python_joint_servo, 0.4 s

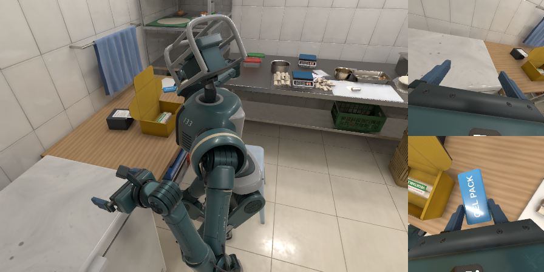R joints 81 147 -85 96 -55 70 -60, 94 -653 124, 55 3 -83, 6 -100 1, 55. L joints 16 41 36 140 -88 89 0, 367 259 258, 68 -64 -34, -68 -74 3, 110. Torso joints 277. Base. Camera 204 747 753, -16 -79 -59, -98 21 -2
right.servo_j([1.419, 2.563, -1.492, 1.678, -0.954, 1.223, -1.040])
right.gripper.move(0.055)
left.servo_j([0.278, 0.724, 0.624, 2.435, -1.528, 1.558, -0.003])
left.gripper.move(0.110)
torso.move(0.277)
base.move(0.000, 0.000, 0.000)

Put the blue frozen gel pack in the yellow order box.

right.servo_j([1.770, 2.564, -1.395, 1.753, -1.162, 1.618, -1.075])
right.gripper.move(0.046)
left.servo_j([0.275, 0.721, 0.626, 2.436, -1.529, 1.558, -0.005])
